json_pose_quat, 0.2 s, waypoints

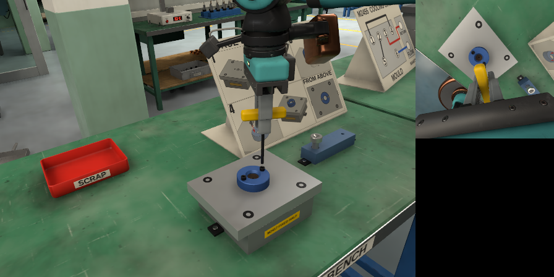R 683 51 182, 0 0 -100, 65 -76 0, 15. Camera 457 479 422, 56 -68 -48, -79 -60 -7
{"arm": {"position": [0.683, 0.051, 0.182], "rotation": [0.002, 0.938, 0.348, 0.000], "gripper": 0.015}}

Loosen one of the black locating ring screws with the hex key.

{"arm": {"position": [0.683, 0.051, 0.179], "gripper": 0.000}}
